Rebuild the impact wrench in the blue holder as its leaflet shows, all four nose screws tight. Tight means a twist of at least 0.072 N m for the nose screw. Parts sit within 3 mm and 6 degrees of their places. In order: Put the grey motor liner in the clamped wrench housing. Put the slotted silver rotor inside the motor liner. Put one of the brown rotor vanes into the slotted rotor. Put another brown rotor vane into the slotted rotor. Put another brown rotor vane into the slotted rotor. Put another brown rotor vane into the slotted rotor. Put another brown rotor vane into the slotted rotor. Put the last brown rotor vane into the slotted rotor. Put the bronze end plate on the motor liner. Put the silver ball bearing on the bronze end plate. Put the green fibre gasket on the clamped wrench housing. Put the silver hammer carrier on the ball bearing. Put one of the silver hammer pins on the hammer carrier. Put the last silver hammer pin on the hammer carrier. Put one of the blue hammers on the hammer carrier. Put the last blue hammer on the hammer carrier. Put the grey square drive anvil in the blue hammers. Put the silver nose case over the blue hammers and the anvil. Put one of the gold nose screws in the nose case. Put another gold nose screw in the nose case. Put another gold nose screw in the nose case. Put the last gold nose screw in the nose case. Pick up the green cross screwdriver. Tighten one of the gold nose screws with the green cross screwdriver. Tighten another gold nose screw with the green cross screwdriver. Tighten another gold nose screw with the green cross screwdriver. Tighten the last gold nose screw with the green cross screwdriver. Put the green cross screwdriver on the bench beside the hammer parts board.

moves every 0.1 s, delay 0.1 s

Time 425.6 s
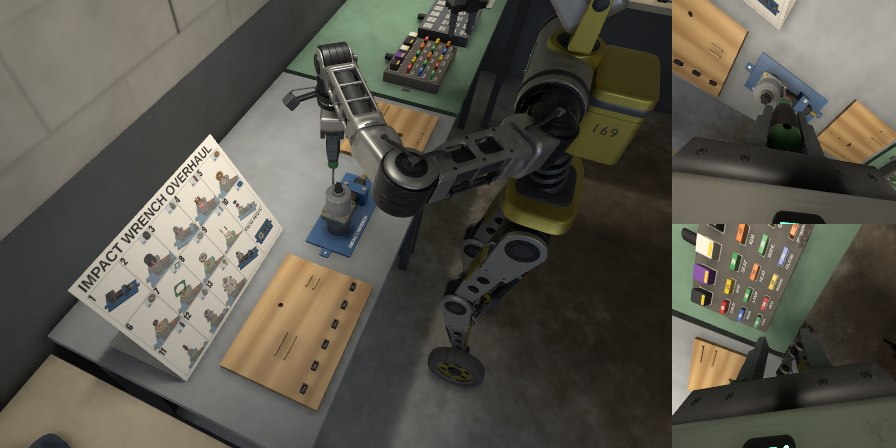C552 R594684579500600500596500526046e666633571 L498671433498600500526501597031e525626366

L500502500500534500500
hold
hold
L499501500500500500500
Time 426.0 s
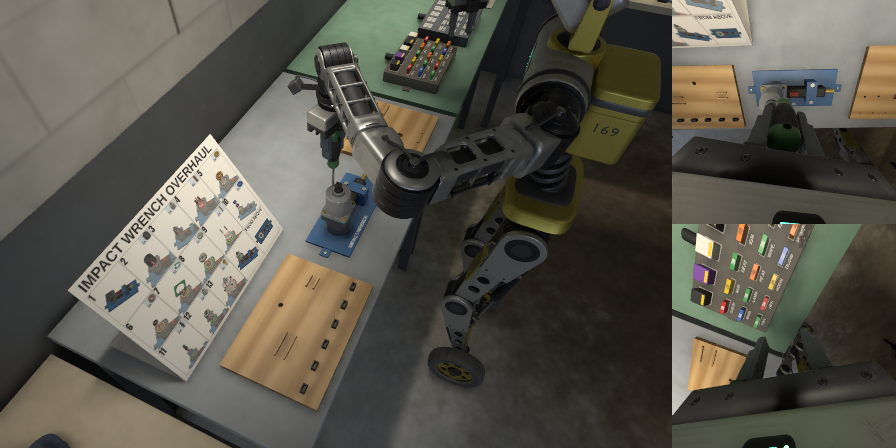C552 R595685579500600500596500526046e666633571 L498671433498600500562501578031e525625366

hold
hold
L500499500500496500500
L500497500500490500500
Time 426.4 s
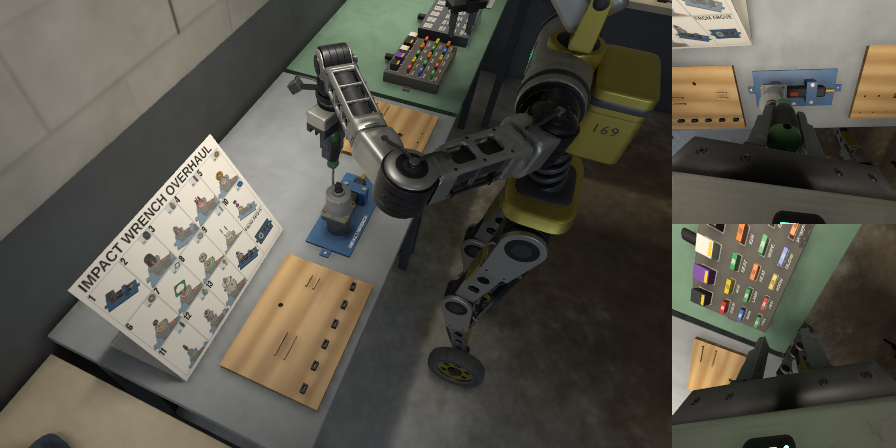C552 R594684579500600500596500526046e666633571 L498671433498600500562501579031e525625366

L500497500500472500500
L500498500500454501500
L500499500500446501500
L500500500500444500500
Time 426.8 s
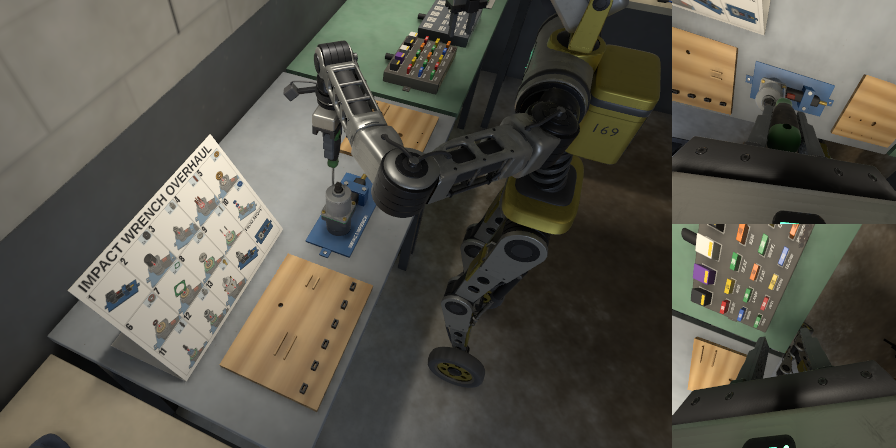C552 R594684579500600500596500526046e666633571 L498670433498600499515501599031e525625366

L500500500500444500500e500496501
L500500500501444500500
L500499500501444500500
L500500500500444500500
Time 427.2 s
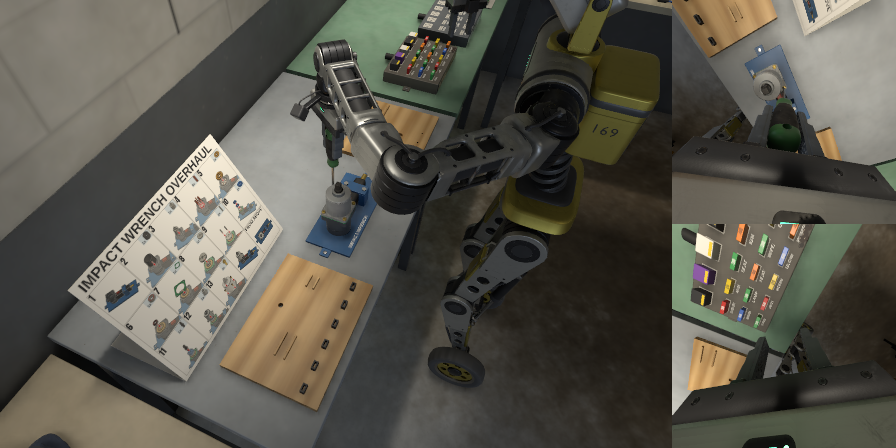C552 R594685579500600500596500526046e666633571 L498670433499600498443501582031e525624367

L501500500500444500500e500496501
L501500500500444500500
L500500500500444500500
L500500500500444500500
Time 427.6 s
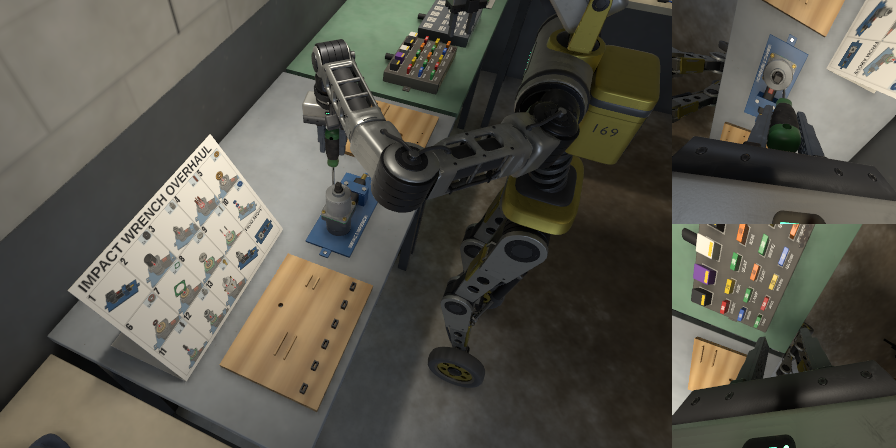C552 R594684579500600500596500526046e666633571 L498670432501600498400501500031e525623367

L500499500500444500500
L500499500500444500500e501497499
L500500500500444500500
L500500500500444500500
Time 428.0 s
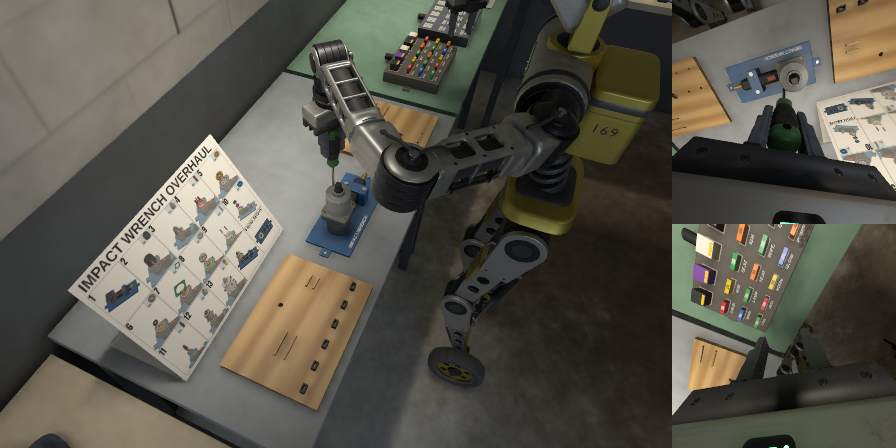C552 R594684579500600500596500526046e666633571 L498670432502600499435501424031e525623367

L500500500500444500500e502495498
L500500500500444500500
L500499501500444500500
L500500501500444500500
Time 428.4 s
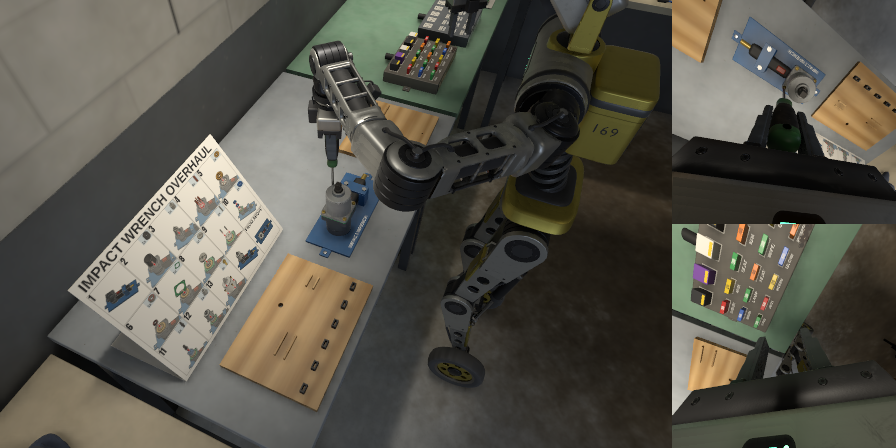C552 R594684579500600500596500526046e666633571 L498670433502600501515501401031e526621366

L500500500500444500500
L500500499500448500500
L500502500499467500500
L500504500500492500500
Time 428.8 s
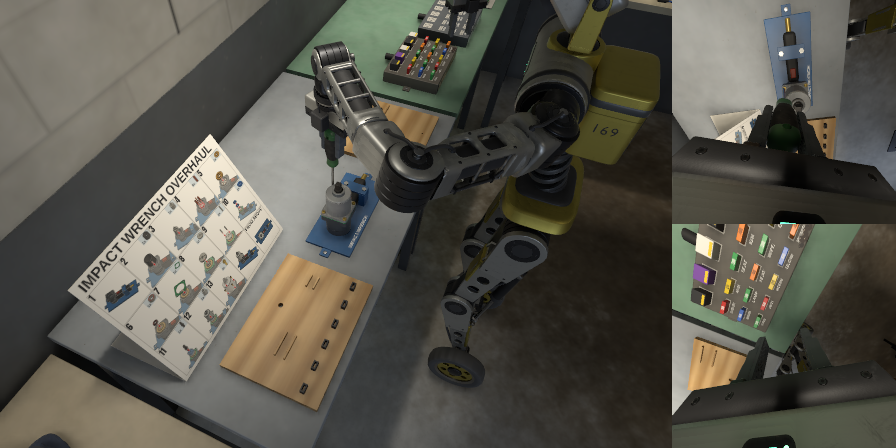C552 R594684579500600500596500526046e666633571 L498671433500600502581501441031e526621366

L500503500500517500500e500498501
L500501500501535500500
L500502500500548500500
L500502501500556500500
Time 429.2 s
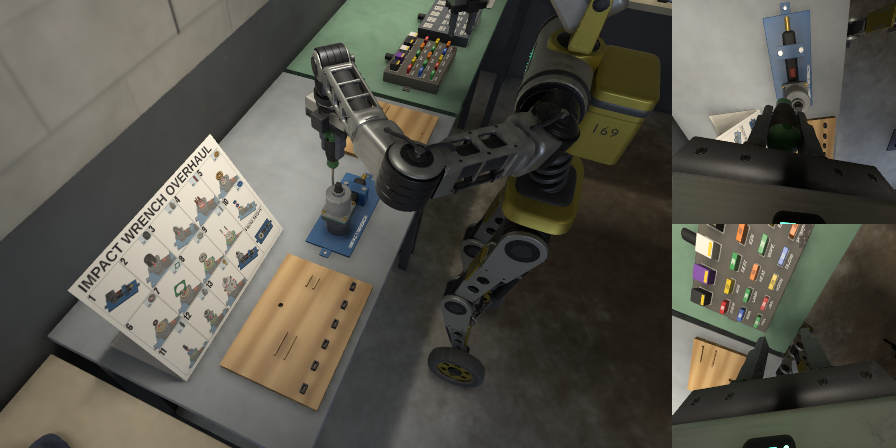C552 R594685579500600500596500526046e666633571 L498671432501600501557501418031e526621366

L500502500500558500500
L500502500501559500500e500500500
L500502500501559500500
L500502500500559500500
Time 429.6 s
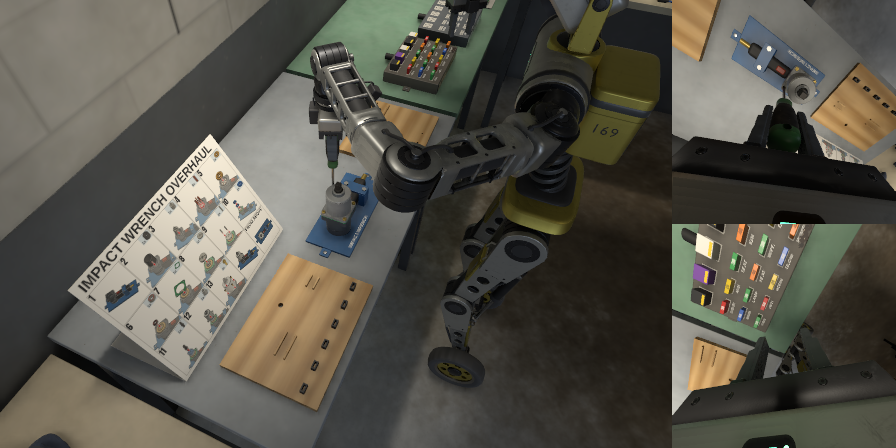C552 R594684579500600500596500526046e666633571 L498671432502600500473500404031e525622367

L499502501500559500500
L499502500500559500500
L500502500501559500500
L500502500501559500500e500501500
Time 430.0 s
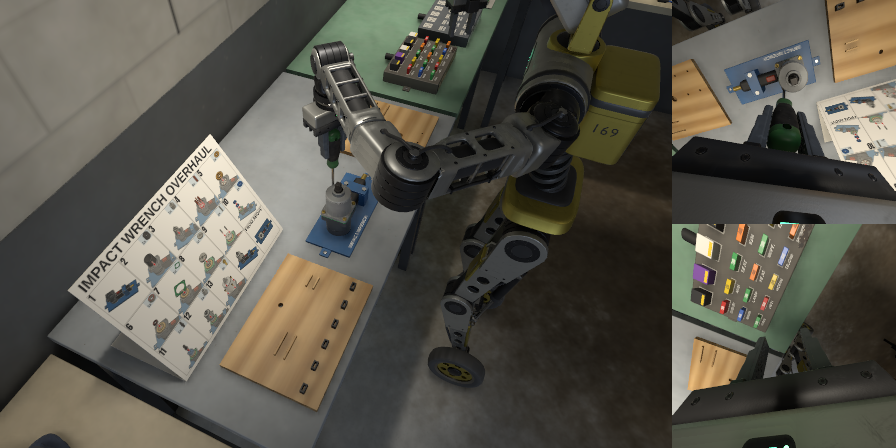C552 R594684579500600500596500526046e666633571 L498671432501600498408500461031e525624367

L499502500500559499500
L499502501500559499500
L500502500500559500500
L500502500500559500500e501500498
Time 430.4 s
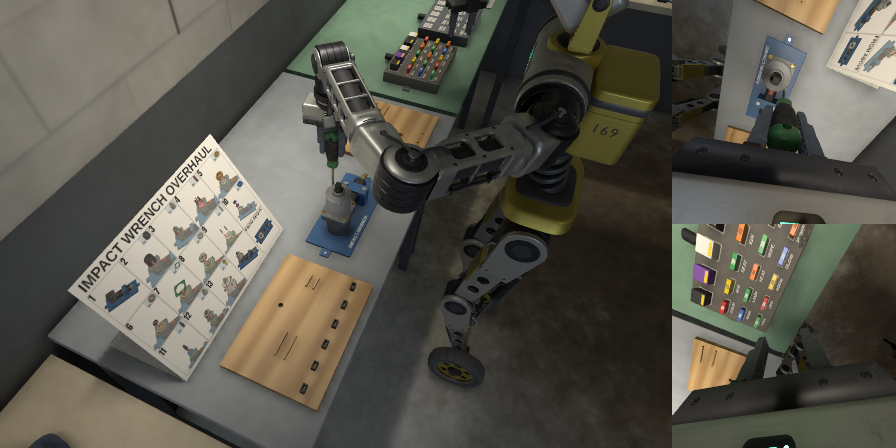C552 R594685579500600500596500526046e666633571 L498671432500600498412501548031e525624367

L500502500500559500500
L500502500500559500500
L500502500500559499500
L499502500500559499500
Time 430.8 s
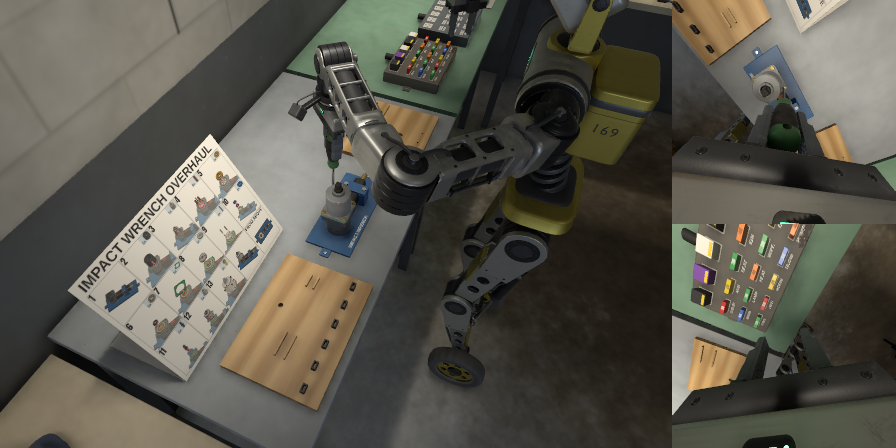C552 R594684579500600500596500526046e666633571 L498671432498600499483501599031e525625366

L500502500500559500500e501501498
L500502500500555500500
L500502500500534500500
hold
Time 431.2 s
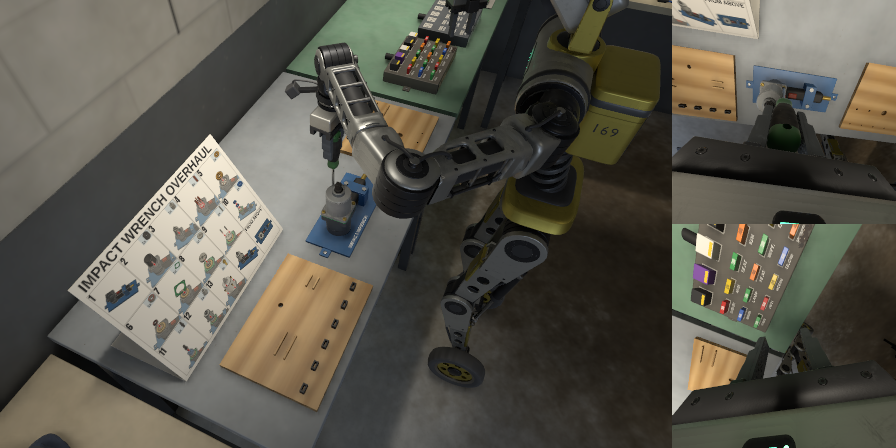C552 R595684579500600500596500526046e666633571 L498671433498600500561501579031e525626366

hold
L500501500500500500500
hold
L500499500500497500500
L500497500500490500500
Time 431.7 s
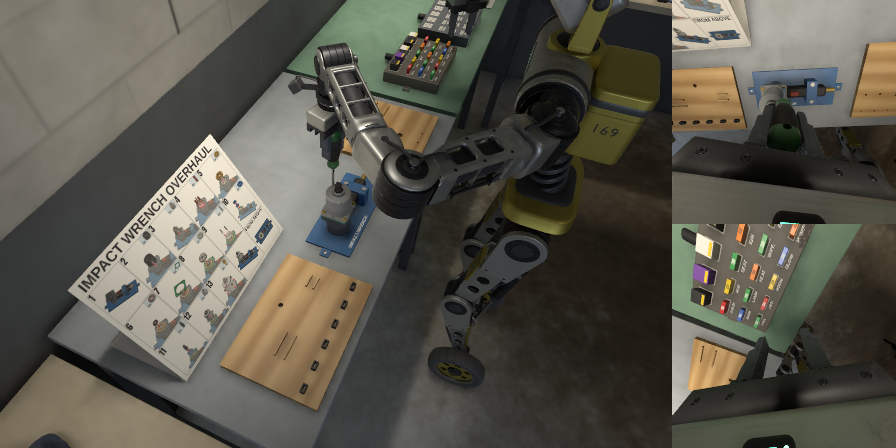C552 R594684579500600500596500526046e666633571 L498671433498600500564501577031e525626366

L500497500500472500500
L500498500500454500500
L500500500500446500500e500496501
L500500500500444500500
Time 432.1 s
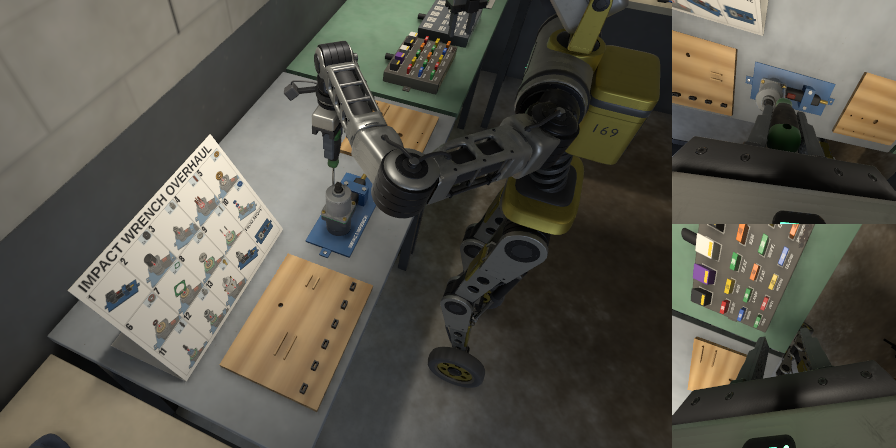C552 R594684579500600500596500526046e666633571 L498671433498600499518501598031e525625366

L500499500500444500500
L500499500500444500500
L500500500500444500500
L500500500500444500500e500496501
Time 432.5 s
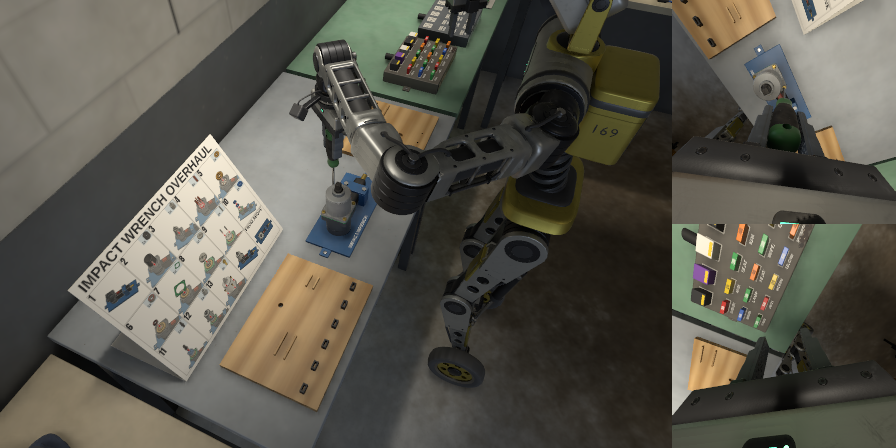C552 R594684579500600500596500526046e666634571 L498670432499600498437501577031e525624367

L500500500500444500500
L501500500500444501500
L501500500500444501500
L500499500500443500500e501496499
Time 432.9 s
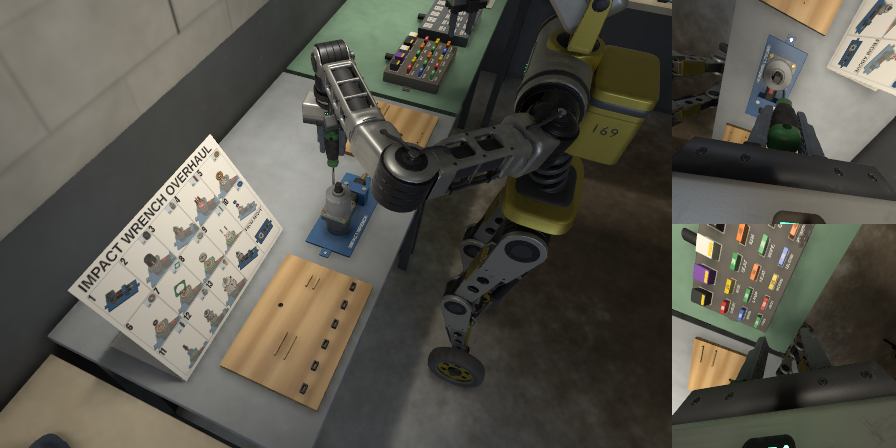C552 R594684579500600500596500526046e666633571 L498671432500600498400501503031e525623367

L500500500500443500500
L500500500500444500500
L500500500500444500500
L500499500500444500500
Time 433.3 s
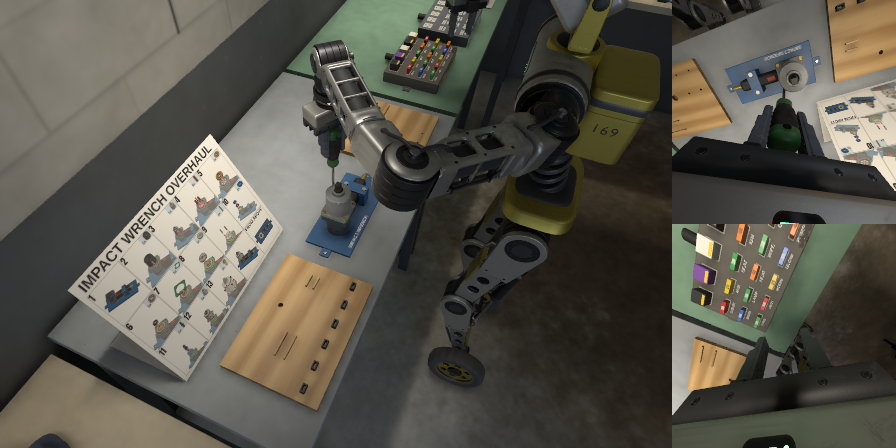C552 R594684579500600500596500526046e666633571 L498671432502600499433501425031e525623367

L500500500500444500500e502495498
L500500501500444500500
L500499501500444500500
L500500500500444500500
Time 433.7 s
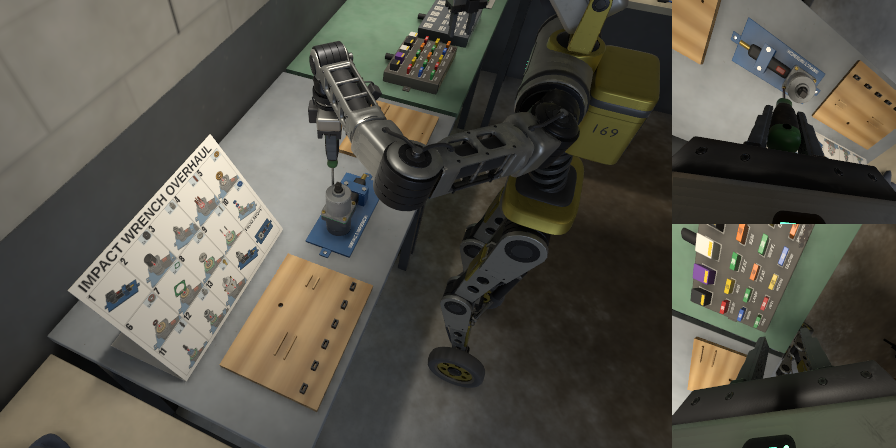C552 R594685579500600500596500526046e666633571 L498671433502600501513501401031e526621366

L500500500500444500500
L500500500500448500500
L500502500500468500500
L500504500500492500500
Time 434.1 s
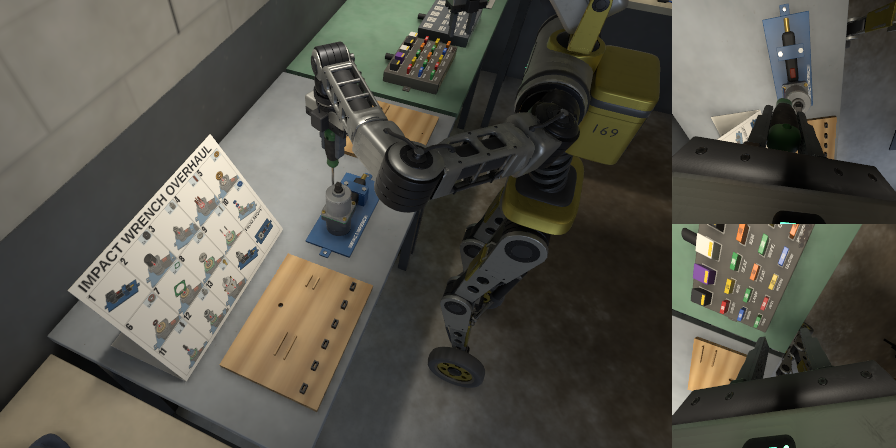C552 R594684579500600500596500526046e666633571 L498671433500600502579501439031e526621366

L500504500500516500500e500497501
L500501500500535500500
L500502500500549500500
L500502500500556500500
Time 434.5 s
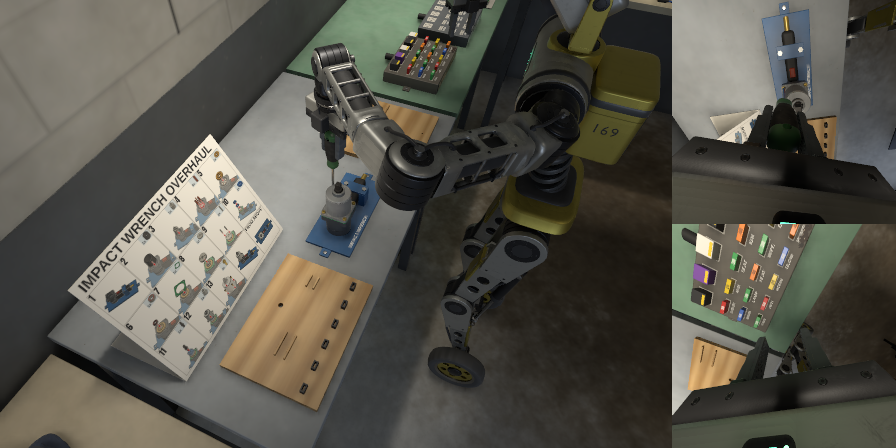C552 R594684579500600500596500526046e666633571 L498671433501600501556500417031e526621366

L500502500500558500500
L500502500500559500500
L499502500501559500500
L499502500501559499500e500500500
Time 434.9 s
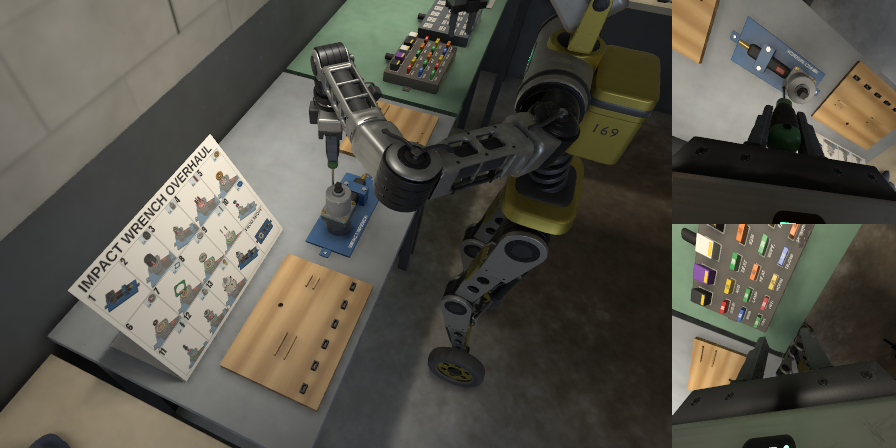C552 R595684579500600500596500526046e666633571 L498671432501600499470500404031e525623367

L500502500500559500500
L500502501500559500500
L500502500500558499500
L500502500501558499500
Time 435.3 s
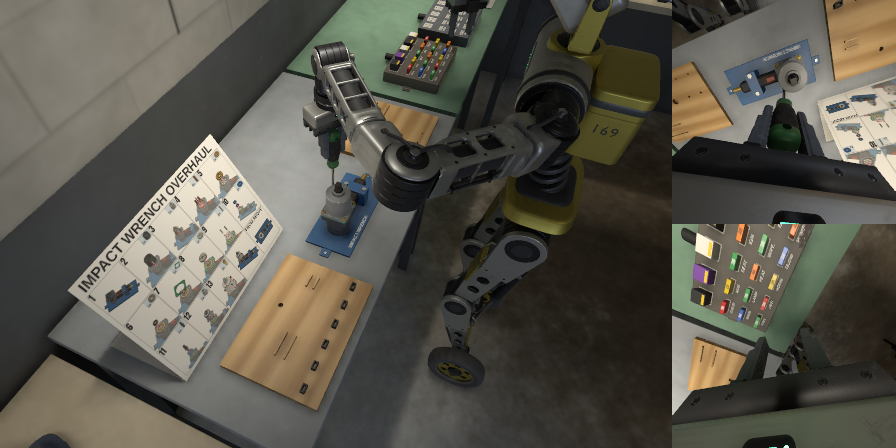C552 R595684579500600500596500526046e666633571 L498671432501600498407500463031e525623367

L500502500501559499500e501500498
L500502500500559499500
L500502501500559500500
L500502500500559499500
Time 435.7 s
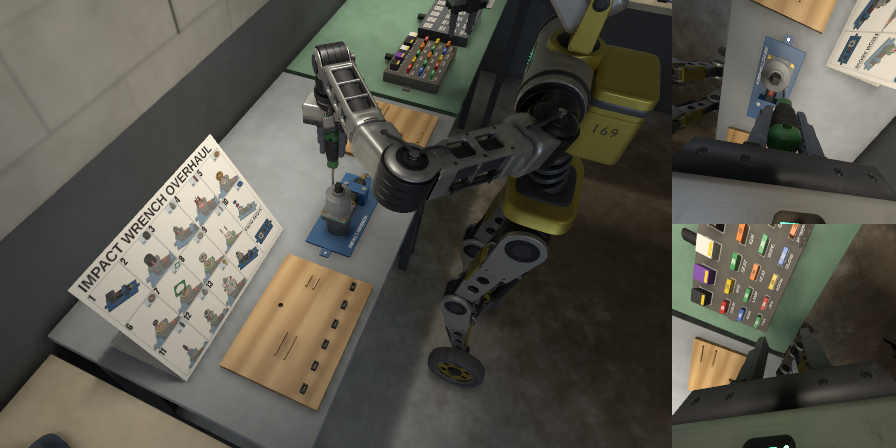C552 R594684579500600500596500526046e666633571 L498671432500600498413501550031e525624367

L500502500500559499500
L500502500500559499500
L500502500500559500500e501501498
L500502500500559499500
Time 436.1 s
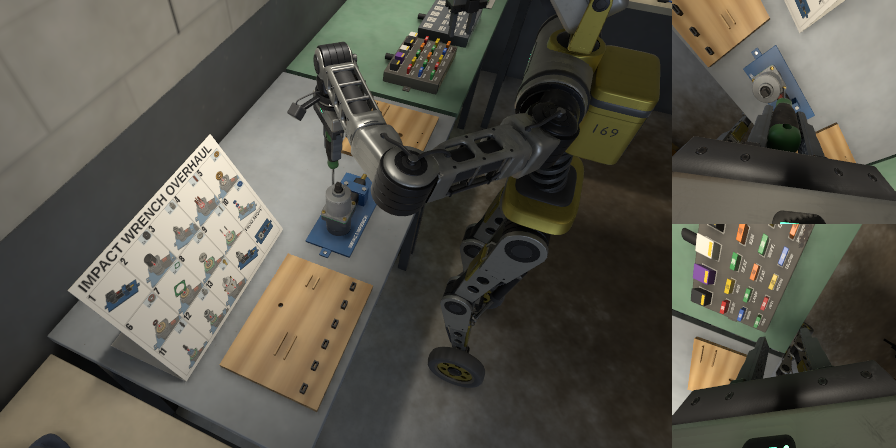C552 R594684579500600500596500526046e666633571 L498671433498600499485501599031e525625367

L500502500500559499500
L500502500500555500500
L500501500500534500500
hold
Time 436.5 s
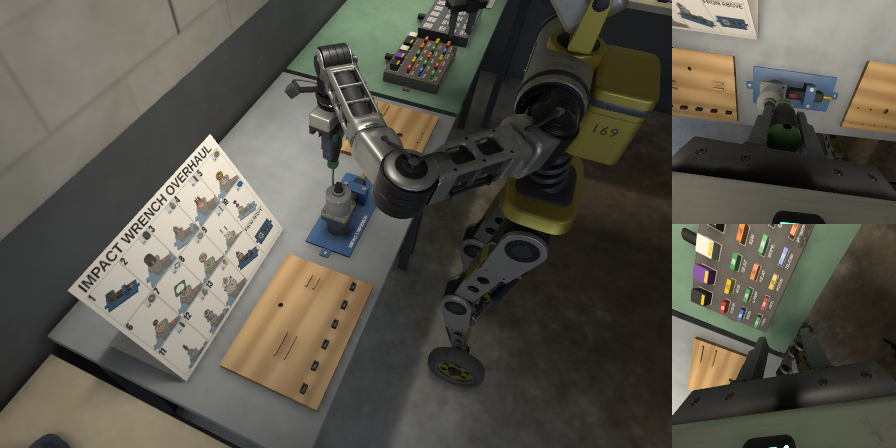C552 R594684579500600500596500526046e666633571 L498671433498600500562501578031e525626366

L500501500500502500500
hold
hold
L500499500500497500500e500496501
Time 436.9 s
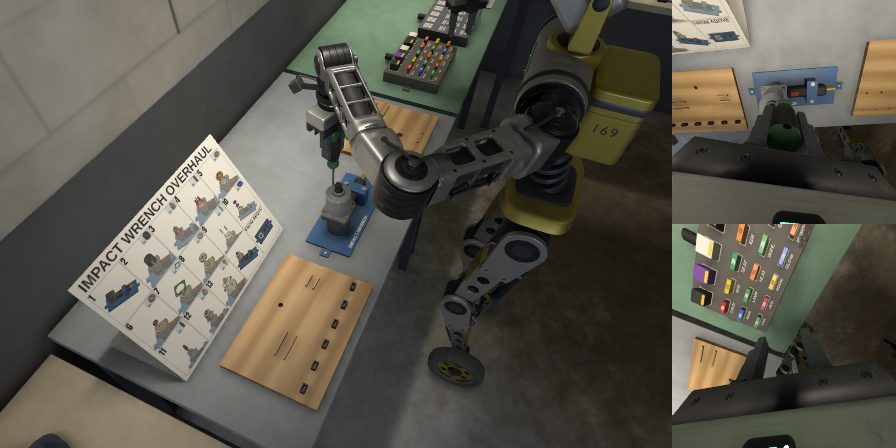C552 R594684579500600500596500526046e666633571 L498671433498600500566501575031e525626366

L500497500500490500500e501495499
L500497500500472500500
L500499500500454500500
L499499500500445500500
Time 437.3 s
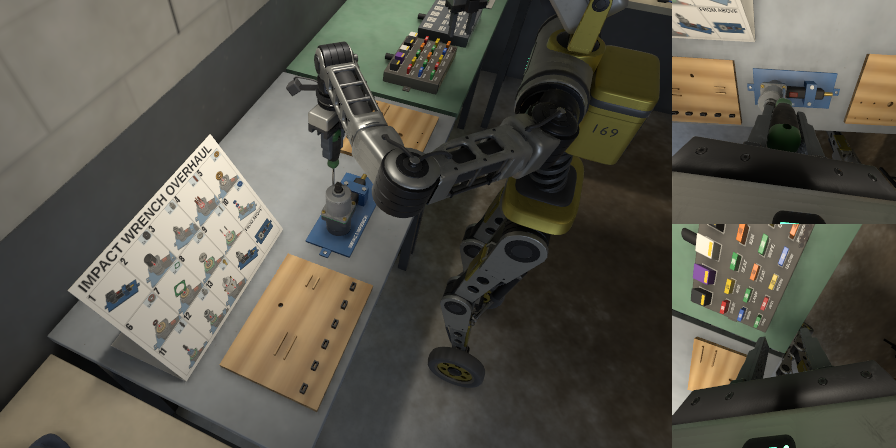C552 R594684579500600500596500526046e666633571 L498671433498600500540501592031e525625366

L499499499500444500500
L500500500500444500500e500496501
L501500500500444501500
L501499500500444501500
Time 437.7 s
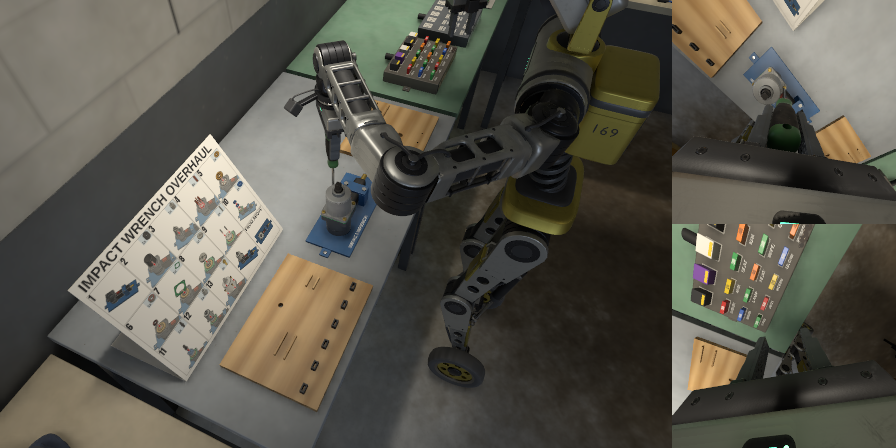C552 R594684579500600500596500526046e666634571 L497671432499600498456501590031e525624367

L501500500500444500500
L500500500500444500500e500496501
L500500500500444500500
L500499500501444500500
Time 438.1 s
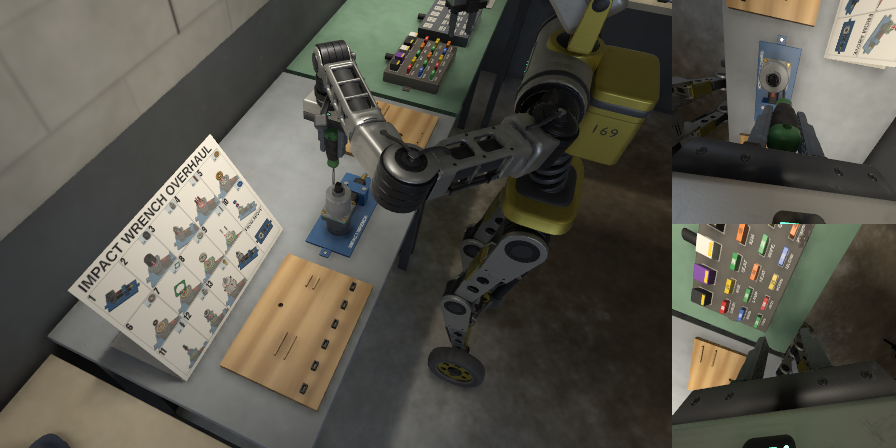C552 R594684579500600500596500526046e666633571 L498671432500600497403501525031e525623367

L500500500500444500500
L500500500500444500500
L501500501500444500500e501497499
L501500500500444500500
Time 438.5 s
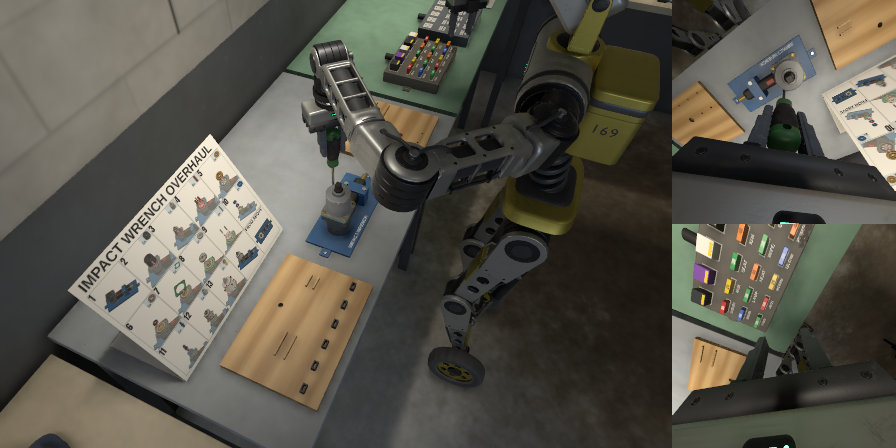C552 R594684579500600500596500526046e666634571 L498671432502600499412501452031e525623367

L500499500500444500500
L499500500500444500500
L499500500500444500500e501495500
L500500500499444500500
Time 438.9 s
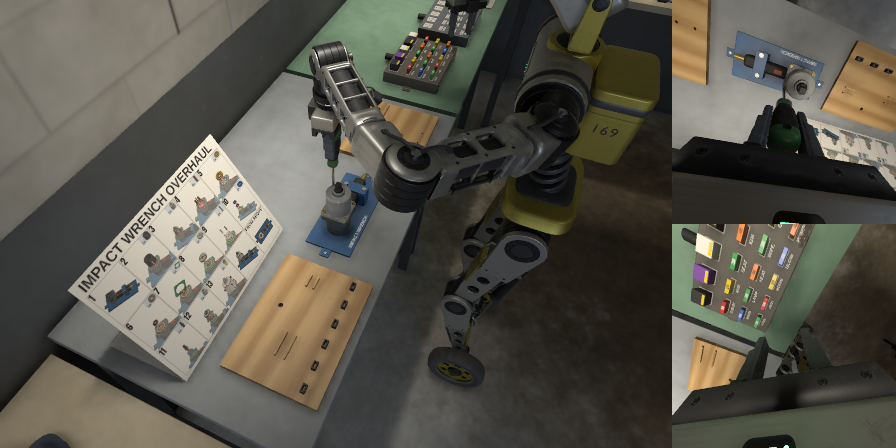C552 R594684579500600500596500526046e666633571 L498671433502600501479501402031e525622366

L500499501500444500500
L500499500500444500500
L500500500500448500500
L500502500500468500500
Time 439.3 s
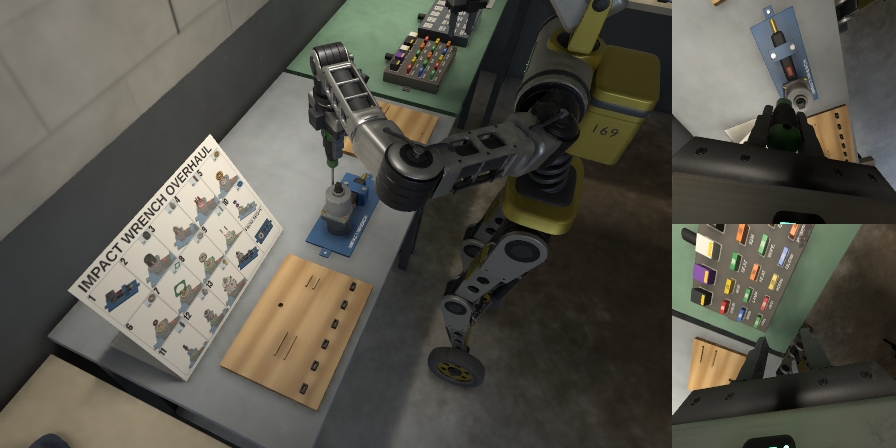C552 R594684579500600500596500526046e666633571 L498671433501600502568501427031e526621366

L500504500500491500500
L500503500500512500500
L500501501500528500500e500499500
L500502501500541500500
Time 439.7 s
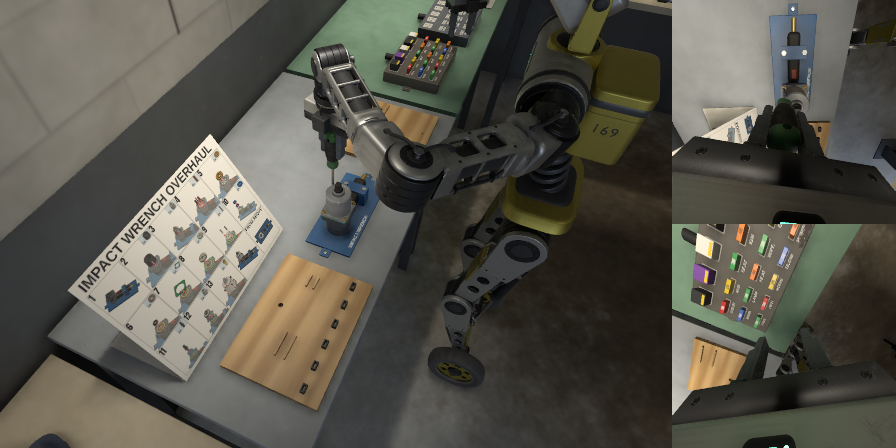C552 R594684579500600500596500526046e666633571 L498671433501600502575500434031e526621366

L500502500501550500500
L500501500501554500500
L500501500501554500500e500501500
L500502500501554500500
